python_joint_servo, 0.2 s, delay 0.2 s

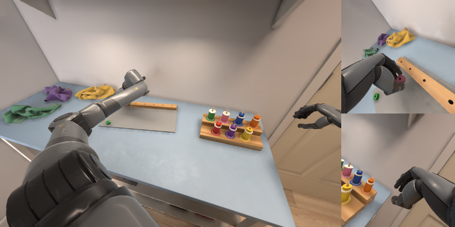R joints 52 35 -28 78 74 -47 -8, 758 -81 179, 23 44 -87, 71 53 46, 23, tips 17 27 123, 25 66 125, 6 66 125, -14 67 121. L joints 9 71 -7 79 32 -97 101, 446 713 66, 0 4 -100, 31 -95 -4, 19, tips 17 -28 124, 25 -65 125, 6 -61 125, -13 -41 62. Torso joints 583. Base. Head 41 40. Camera 115 56 548, 58 50 -64, 66 -75 0
right.servo_j([0.911, 0.616, -0.482, 1.362, 1.289, -0.828, -0.139])
right.gripper.move(0.023)
right.move_thumb(0.017, 0.027, 0.123)
right.move_index(0.025, 0.066, 0.125)
right.move_middle(0.006, 0.066, 0.125)
right.move_ring(-0.014, 0.067, 0.121)
left.servo_j([0.163, 1.231, -0.117, 1.376, 0.567, -1.687, 1.757])
left.gripper.move(0.019)
left.move_thumb(0.017, -0.028, 0.124)
left.move_index(0.025, -0.065, 0.125)
left.move_middle(0.006, -0.061, 0.125)
left.move_ring(-0.013, -0.041, 0.062)
torso.move(0.583)
base.move(0.000, 0.000, 0.000)
head.move(0.715, 0.697)

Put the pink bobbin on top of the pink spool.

right.servo_j([0.911, 0.616, -0.482, 1.361, 1.290, -0.827, -0.141])
right.move_ring(-0.015, 0.067, 0.121)
left.servo_j([0.154, 1.249, -0.132, 1.484, 0.582, -1.672, 1.716])
left.gripper.move(0.004)
left.move_thumb(0.017, -0.033, 0.123)
left.move_index(0.025, -0.062, 0.124)
left.move_middle(0.006, -0.060, 0.124)
head.move(0.714, 0.697)
